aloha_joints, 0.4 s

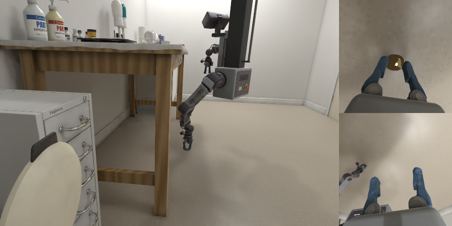R joints 155 -13 -44 89 -72 -62 31, 380 -278 612, 0 0 -100, 0 -100 0, 72. L joints 32 36 88 80 34 35 83, 242 187 33, 6 -4 -100, -51 -86 0, 32. Torso joints 11. Base. Camera -626 1457 765, 62 -74 -28, -76 -65 3
[0.558, 0.630, 1.544, 1.392, 0.596, 0.617, 1.453, 0.44, 2.704, -0.235, -0.763, 1.555, -1.253, -1.082, 0.546, 1.00, 0.011, 0.000, 0.000, 0.000]

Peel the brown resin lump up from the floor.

[0.542, 0.771, 1.575, 1.779, 0.668, 0.835, 1.661, 0.38, 2.703, -0.234, -0.763, 1.554, -1.253, -1.083, 0.545, 1.00, 0.011, 0.000, 0.000, 0.000]
